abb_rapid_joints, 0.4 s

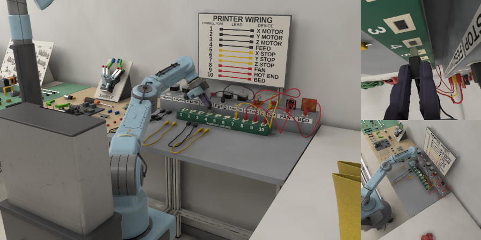R joints -31 74 -85 36 -1 116 40, 732 59 933, -1 -62 -78, 100 0 -1, 12. Torso joints 400. Base. Camera -644 -628 1419, 80 49 -34, 52 -86 -1
MoveAbsJ [-31.5,74.0,-84.7,36.4,-1.1,116.3,40.5], vmax, fine, tool0;
g_MoveTo 11.5;
Set_torso [399.7];
Set_base [0.0,0.0,0.0];

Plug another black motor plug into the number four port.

MoveAbsJ [-32.4,74.0,-84.7,38.6,0.1,114.0,41.1], vmax, fine, tool0;
g_MoveTo 6.0;
Set_base [-0.1,0.2,0.0];
